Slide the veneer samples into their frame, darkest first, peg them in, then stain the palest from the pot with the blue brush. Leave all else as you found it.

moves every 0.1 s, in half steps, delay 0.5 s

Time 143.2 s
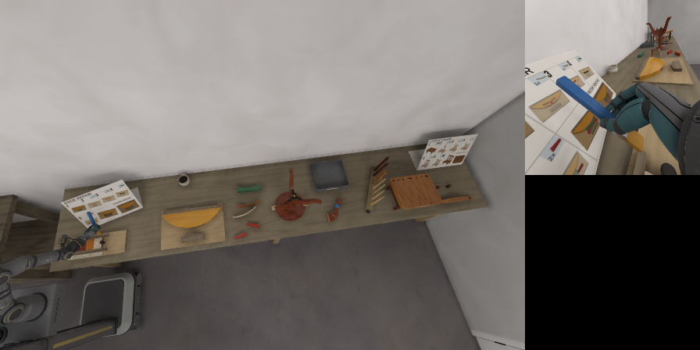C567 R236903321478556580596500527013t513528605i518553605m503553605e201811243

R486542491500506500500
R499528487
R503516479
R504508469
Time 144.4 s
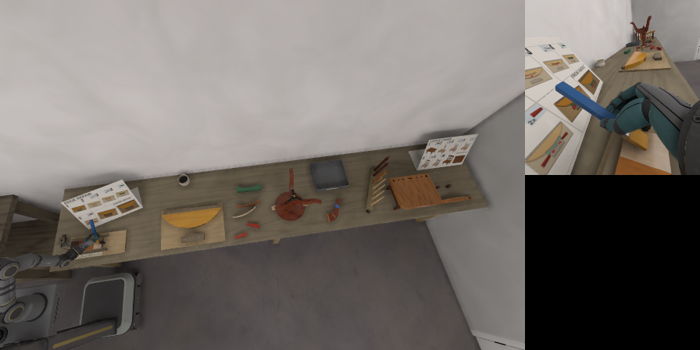C567 R229919309488555582599499515013t513528604i517553605m504553605e199820252

R496500525
R494500535
R492498536
R492500536
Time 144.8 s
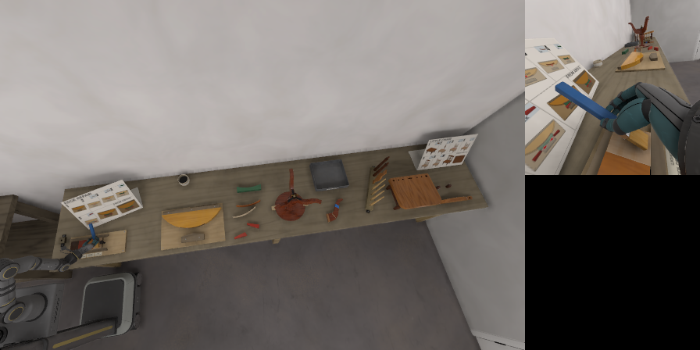C567 R230919304488555582599499515013t513528604i517553605m504553605e200819251

R492500536
R492500536
R493498534
R495498515
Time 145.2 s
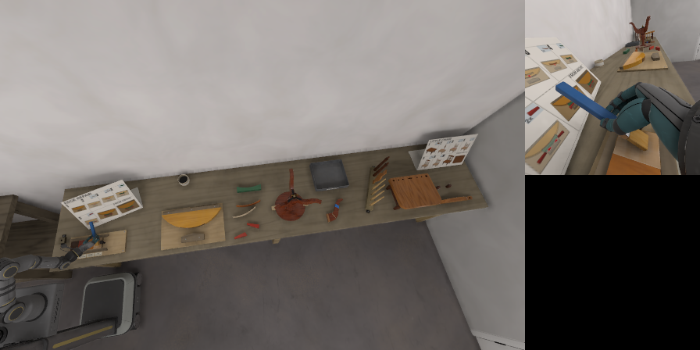C567 R229919308488555582599499515013t513528604i517553605m504553605e199819252

R499500493m500494499
R501500475
R503500468
R503500465
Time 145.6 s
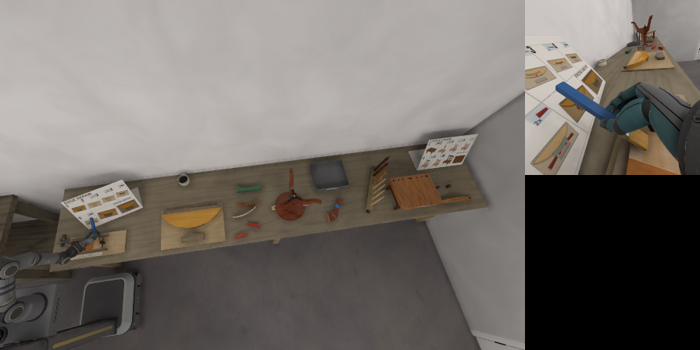C567 R228919314488555582599499515013t513528604i517553605m504553605e198820253

R503500465
R503500462
R503500465
R502500469
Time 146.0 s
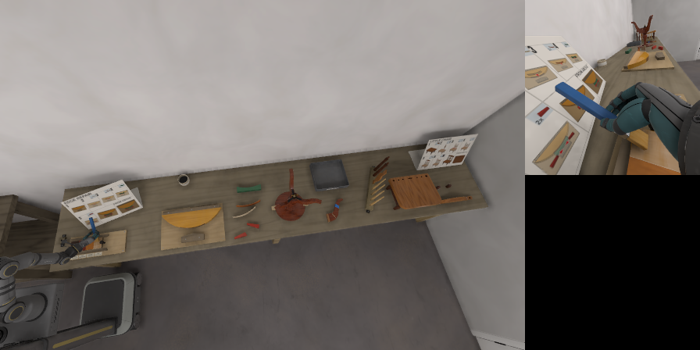C567 R228919313488555582599499515013t513528604i517553605m504553605e198820253

R501500477
R499500499
R498500518
R495500534
